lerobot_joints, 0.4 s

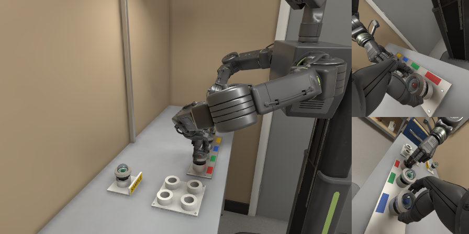R joints 72 57 -107 129 46 -40 26, 366 -101 71, -2 -2 -100, 48 88 -3, 57, tips 12 4 104, 20 73 105, 4 74 105, -8 36 47, -18 35 43. L joints 83 40 -112 104 115 -46 -70, 393 75 70, 0 2 -100, 44 90 1, 58, tips 13 -3 104, 21 -74 105, 5 -74 105, -8 -34 47, -18 -35 43. Torso joints 805. Base. Camera 376 892 547, 13 -92 -37, -99 -14 1
{"right_j1.pos": 72.4, "right_j2.pos": 56.7, "right_j3.pos": -106.6, "right_j4.pos": 129.4, "right_j5.pos": 45.9, "right_j6.pos": -39.7, "right_j7.pos": 26.4, "right_grip.pos": 71, "right_thumb_x.pos": 12.1, "right_thumb_y.pos": 3.9, "right_thumb_z.pos": 104.3, "right_index_x.pos": 19.7, "right_index_y.pos": 73.4, "right_index_z.pos": 105.1, "right_middle_x.pos": 4.4, "right_middle_y.pos": 74.0, "right_middle_z.pos": 105.5, "right_ring_x.pos": -8.1, "right_ring_y.pos": 35.9, "right_ring_z.pos": 46.6, "right_little_x.pos": -18.2, "right_little_y.pos": 34.8, "right_little_z.pos": 42.6, "left_j1.pos": 83.3, "left_j2.pos": 40.0, "left_j3.pos": -112.4, "left_j4.pos": 104.3, "left_j5.pos": 114.9, "left_j6.pos": -46.4, "left_j7.pos": -69.8, "left_grip.pos": 73, "left_thumb_x.pos": 13.1, "left_thumb_y.pos": -3.3, "left_thumb_z.pos": 104.3, "left_index_x.pos": 20.6, "left_index_y.pos": -74.4, "left_index_z.pos": 105.4, "left_middle_x.pos": 5.1, "left_middle_y.pos": -74.2, "left_middle_z.pos": 105.3, "left_ring_x.pos": -8.4, "left_ring_y.pos": -34.5, "left_ring_z.pos": 47.4, "left_little_x.pos": -18.2, "left_little_y.pos": -34.9, "left_little_z.pos": 43.1, "t1.pos": 805.4, "forward.pos": 0.0, "left.pos": 0.0, "turn_left.pos": 0.0}

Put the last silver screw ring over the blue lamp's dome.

{"right_j1.pos": 84.5, "right_j2.pos": 48.6, "right_j3.pos": -115.1, "right_j4.pos": 115.0, "right_j5.pos": 106.2, "right_j6.pos": -39.3, "right_j7.pos": -56.5, "right_grip.pos": 75, "right_thumb_x.pos": 12.2, "right_thumb_y.pos": 2.9, "right_thumb_z.pos": 104.3, "right_index_x.pos": 19.7, "right_index_y.pos": 75.8, "right_index_z.pos": 105.1, "right_middle_x.pos": 4.4, "right_middle_y.pos": 75.3, "right_middle_z.pos": 105.5, "right_ring_x.pos": -8.1, "right_ring_y.pos": 33.9, "right_ring_z.pos": 51.6, "right_little_x.pos": -18.1, "right_little_y.pos": 33.1, "right_little_z.pos": 46.7, "left_j1.pos": 83.6, "left_j2.pos": 47.8, "left_j3.pos": -116.0, "left_j4.pos": 120.3, "left_j5.pos": 62.3, "left_j6.pos": -29.8, "left_j7.pos": 11.1, "left_grip.pos": 76, "left_thumb_x.pos": 13.3, "left_thumb_y.pos": -2.5, "left_thumb_z.pos": 104.3, "left_index_x.pos": 20.6, "left_index_y.pos": -76.0, "left_index_z.pos": 105.4, "left_middle_x.pos": 5.0, "left_middle_y.pos": -74.6, "left_middle_z.pos": 105.3, "left_ring_x.pos": -8.4, "left_ring_y.pos": -34.0, "left_ring_z.pos": 50.9, "left_little_x.pos": -18.2, "left_little_y.pos": -33.9, "left_little_z.pos": 46.1, "t1.pos": 804.8, "forward.pos": -0.1, "left.pos": 0.2, "turn_left.pos": 0.0}
